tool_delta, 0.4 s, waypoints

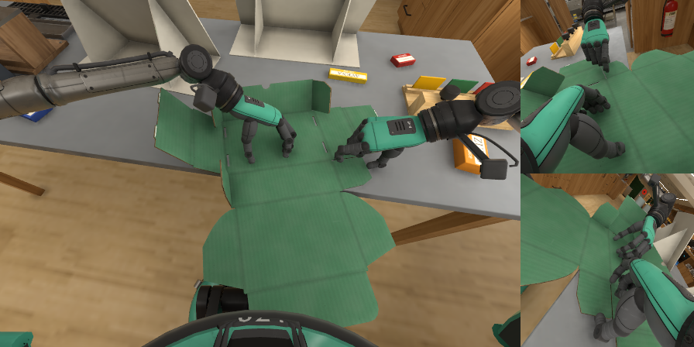R 211 384 227, -20 98 2, -98 -20 9, 38, tips 15 10 113, 15 82 114, 6 44 74, -10 41 66, -21 39 60. L 20 374 246, 14 92 -37, -98 8 -18, 63, tips 17 -6 125, 21 -84 126, 4 -86 125, -11 -89 121, -27 -91 109. Base. Head 0 47. Camera 394, 0 89 47, 100 0 0

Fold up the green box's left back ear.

R500506494500500500499t500501500i500500500m500500500r500500499l500500500 L496502516501502500484t498493500i500500500m500500500r498501501l500500501 B500500500 E501500
